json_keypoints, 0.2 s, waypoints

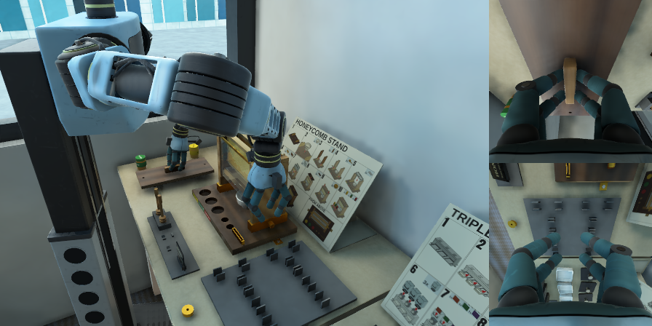R 393 -199 222, 0 0 -100, 95 32 0, 28, tips 19 -22 131, 19 22 131, -19 22 131, -19 -22 131. L 143 359 57, -24 -7 -97, 28 -96 0, 10, tips 19 12 131, 19 -14 131, -19 -14 131, -19 13 131. Base. Camera 242 -854 717, 13 87 -48, 99 -15 0
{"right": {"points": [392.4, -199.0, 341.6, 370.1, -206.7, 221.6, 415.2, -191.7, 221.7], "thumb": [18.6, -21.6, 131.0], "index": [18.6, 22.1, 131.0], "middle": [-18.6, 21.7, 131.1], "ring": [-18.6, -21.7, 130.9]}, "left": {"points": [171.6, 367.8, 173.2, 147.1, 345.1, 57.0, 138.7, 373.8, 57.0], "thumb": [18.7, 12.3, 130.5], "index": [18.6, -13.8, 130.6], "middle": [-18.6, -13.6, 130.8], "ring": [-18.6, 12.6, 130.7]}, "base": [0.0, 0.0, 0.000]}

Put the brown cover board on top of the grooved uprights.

{"right": {"points": [392.2, -199.3, 341.6, 370.0, -207.0, 221.6, 415.0, -191.9, 221.7], "index": [18.6, 22.0, 131.0], "middle": [-18.6, 22.2, 131.0], "ring": [-18.6, -21.3, 130.8]}, "left": {"points": [206.8, 387.7, 233.7, 182.8, 367.1, 117.5, 175.2, 385.6, 117.5], "thumb": [18.7, 0.3, 125.5], "index": [18.6, 5.2, 121.6], "middle": [-18.6, 6.4, 121.8], "ring": [-18.6, -5.4, 121.7]}, "base": [0.0, -0.1, 0.000]}
